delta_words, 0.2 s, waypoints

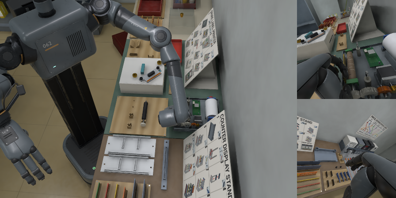R -349 648 331, 0 100 0, 65 0 -76, 96, tips 17 -13 122, 29 106 123, 6 107 125, -18 107 121. L 102 1084 751, 35 94 5, 18 -2 -98, 7, tips 18 -30 107, 25 -63 109, 6 -44 75, -13 -40 67. Base. Camera 1125, -4 77 64, 100 5 0

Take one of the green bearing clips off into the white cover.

R right 1 L right 2 down 2 tipaway 0 open 1t499502500i500501500m500500500r500500500 B500500500
